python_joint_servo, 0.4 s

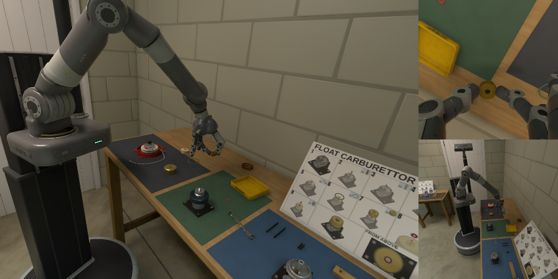R joints -15 35 38 109 -55 32 -107, 491 436 993, 25 26 -93, -97 0 -26, 24, tips 0 -26 176, 30 103 173, 0 22 178, -30 97 176. Torso joints 818. Base. Camera 905 -392 1418, -43 82 -37, 87 49 8
arm.servo_j([-0.261, 0.614, 0.658, 1.907, -0.964, 0.553, -1.864])
arm.gripper.move(0.024)
arm.move_thumb(0.000, -0.026, 0.176)
arm.move_index(0.030, 0.103, 0.173)
arm.move_middle(0.000, 0.022, 0.178)
arm.move_ring(-0.030, 0.097, 0.176)
torso.move(0.818)
base.move(0.000, 0.000, 0.000)

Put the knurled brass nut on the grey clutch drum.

arm.servo_j([-0.037, 0.625, 0.748, 1.898, -0.900, 0.747, -2.276])
arm.gripper.move(0.010)
arm.move_thumb(0.000, -0.017, 0.173)
arm.move_index(0.030, 0.108, 0.170)
arm.move_middle(0.000, 0.008, 0.173)
arm.move_ring(-0.030, 0.095, 0.177)
